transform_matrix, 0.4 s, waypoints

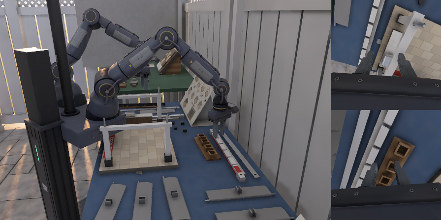R 361 -616 889, 0 0 -100, -98 18 0, 35. L 390 -103 1022, -1 0 -100, -46 -89 1, 51. Base. Camera -626 -1163 1428, 70 62 -35, 66 -75 -2
right matrix: -0.184 -0.983 -0.002 0.361 -0.983 0.184 0.002 -0.616 -0.001 0.002 -1.000 0.889; gripper: 0.035
left matrix: 0.889 -0.457 -0.008 0.390 -0.457 -0.889 -0.003 -0.103 -0.005 0.006 -1.000 1.022; gripper: 0.051
base: 0.000 0.000 0.000

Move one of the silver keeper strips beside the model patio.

right matrix: -0.578 -0.816 -0.007 0.421 -0.816 0.578 -0.002 -0.659 0.005 0.004 -1.000 0.856
left matrix: 0.832 -0.554 -0.002 0.419 -0.554 -0.832 -0.003 -0.081 0.000 0.003 -1.000 0.999
